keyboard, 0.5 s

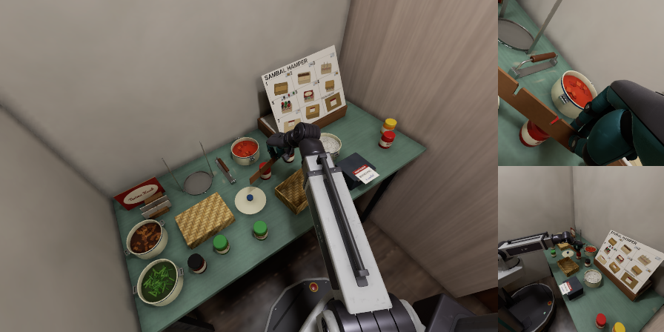R 34 706 620, -4 100 9, -73 -9 68, 0, tips 15 40 122, 24 55 121, 6 54 123, -8 29 68, -17 31 61. Base. Camera 847, -8 77 63, 99 11 0

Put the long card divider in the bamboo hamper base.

> d82 f12 w29 q3 l1
